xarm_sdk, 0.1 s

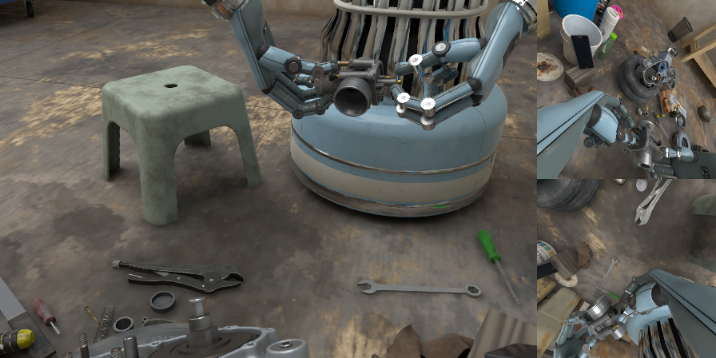R 405 -85 360, -12 99 1, -17 -1 -98, 27, tips 17 71 126, 25 115 127, 7 114 126, -11 107 122, -28 110 106. L 416 22 371, -11 -98 -16, -71 -3 70, 18, tips 16 -72 127, 25 -106 128, 7 -106 127, -9 -63 71, -21 -60 63. Camera 1048 31 581, -82 -26 -52, -30 95 0
right.set_servo_cartesian([405.0, -84.8, 360.1, -89.2, 10.0, 7.2])
right.set_gripper_position(214)
right.move_thumb(17.2, 70.9, 126.5)
right.move_index(25.5, 115.0, 126.5)
right.move_middle(7.0, 114.2, 126.5)
right.move_ring(-11.1, 107.1, 122.5)
right.move_little(-28.0, 109.9, 106.1)
left.set_servo_cartesian([415.5, 21.6, 370.6, 102.9, -44.1, -15.7])
left.set_gripper_position(138)
left.move_thumb(16.4, -72.0, 126.6)
left.move_index(25.3, -106.2, 127.7)
left.move_middle(6.7, -106.0, 127.4)
left.move_ring(-9.4, -63.0, 71.4)
left.move_little(-20.6, -60.3, 62.6)

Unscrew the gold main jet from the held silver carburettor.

right.set_servo_cartesian([404.9, -84.7, 360.7, -88.9, 9.9, 7.2])
right.set_gripper_position(95)
right.move_thumb(18.2, 84.0, 123.4)
right.move_index(23.1, 96.9, 122.6)
right.move_middle(7.1, 103.2, 123.2)
right.move_ring(-11.1, 107.6, 122.4)
right.move_little(-27.9, 109.8, 106.1)
left.set_servo_cartesian([417.1, 24.4, 370.9, 117.5, -70.0, -31.7])
left.set_gripper_position(140)
left.move_thumb(16.4, -72.0, 126.9)
left.move_index(25.3, -106.1, 127.7)
left.move_middle(6.7, -105.9, 127.4)
left.move_ring(-9.5, -63.0, 71.6)
left.move_little(-20.1, -60.5, 62.3)
